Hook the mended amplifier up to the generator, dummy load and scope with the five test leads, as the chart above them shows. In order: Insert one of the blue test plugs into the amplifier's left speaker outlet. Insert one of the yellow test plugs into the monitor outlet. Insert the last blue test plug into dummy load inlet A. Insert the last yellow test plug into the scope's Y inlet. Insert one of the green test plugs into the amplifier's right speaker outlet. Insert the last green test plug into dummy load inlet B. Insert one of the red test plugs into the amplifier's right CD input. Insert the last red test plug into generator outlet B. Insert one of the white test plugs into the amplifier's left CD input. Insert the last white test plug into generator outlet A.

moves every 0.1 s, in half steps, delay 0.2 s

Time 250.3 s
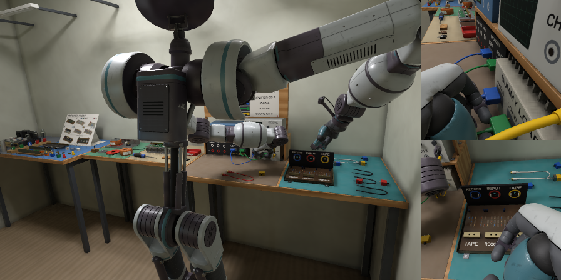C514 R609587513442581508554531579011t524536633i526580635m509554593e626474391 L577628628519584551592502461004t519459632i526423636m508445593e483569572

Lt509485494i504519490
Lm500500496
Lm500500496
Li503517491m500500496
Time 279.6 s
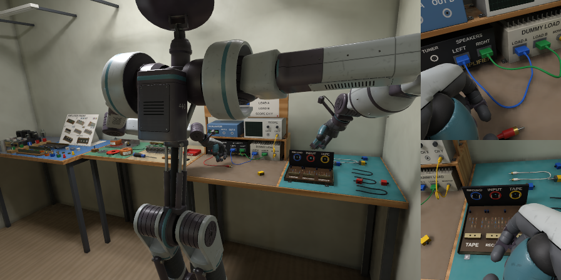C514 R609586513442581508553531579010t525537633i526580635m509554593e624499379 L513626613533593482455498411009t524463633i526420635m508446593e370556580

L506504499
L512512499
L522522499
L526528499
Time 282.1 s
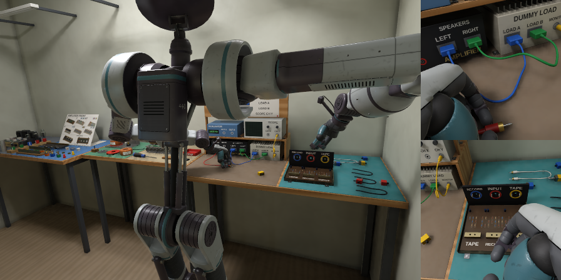C514 R608586513442581507553531579010t525537633i526580635m509554593e624499379 L520637612533593482455498411001t524458633i527429636m508446593e378564580

Lt502484491i503515490
L500502500t502484492m500500496
Lt502483492i503515492m500500496
Lt501487495i502512495m500500496
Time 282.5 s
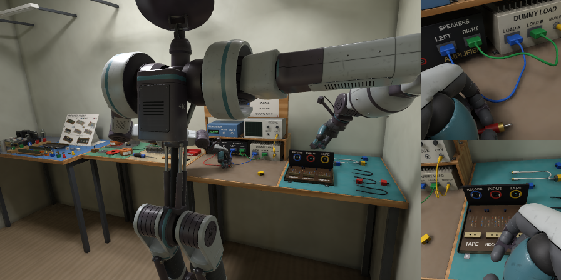C514 R608586513442581507553531579010t525537633i526580635m509554593e624499379 L520637612533593482455498411000t525457632i528431634m509446590e378564580

L500502500t501491497i502508497m500500496
L500504500t501490496i502509496m500500496
Lt501488494i502510494m500500496
Lt502486493i502512493m500500496
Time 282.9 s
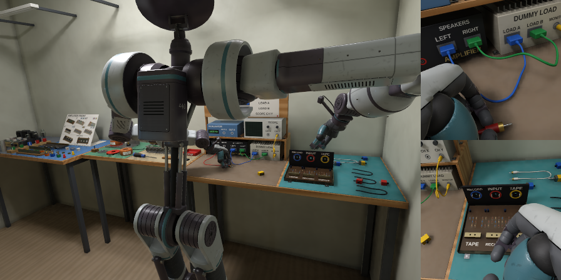C514 R608586513442581508553531579010t525537633i526580635m509554593e624499379 L520637612533593482455498411000t524457633i527431635m509446586e378564580

Lt502485492i502514492m500500497
Lt502483491i503515491m500499497
hold
L500500500m500498499
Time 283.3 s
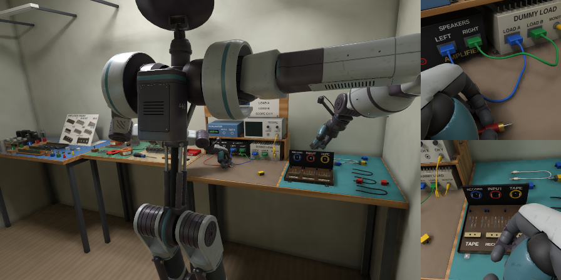C514 R608586513442581507553531579010t525537633i526580635m509554593e624499379 L520637612533593482455498411000t525457633i528431635m509446581e378564580

L500496500
L500490500500496500500
L500476504500490500500t501487494i502511494m500500499
L499466506498480500500t501491496i501508496m500500498
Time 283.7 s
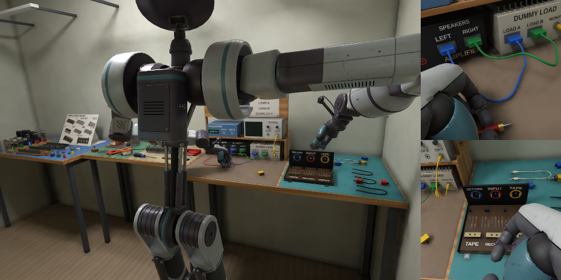C514 R608586513442581507553531579010t525537633i526580635m509554593e624499379 L520637612533593482455498411000t525456633i527431635m509444579e378564580

L499456510496468501500t501493497i501506497m500500499
L498452514494458501500t501491496i501508496
L499448522492450503500t502489495i502509495e529510508
L501448524492444503500t502487494i502511494m500500501e541510513
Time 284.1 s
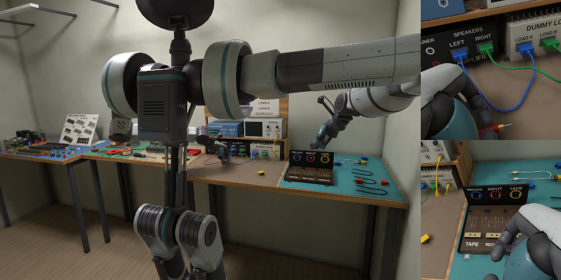C514 R608586513442581508553531579010t525537633i526580635m509554593e624499379 L519630614535592485469497405000t524457633i527431635m509444577e378565579

L501448526490442503500t502485493i503513493e550510516
L501450524490440503500t502484492i503515492e557514515
L501448526490440501500t503483491i503516491e559514515
L501450524490440499500i501516490e561512513
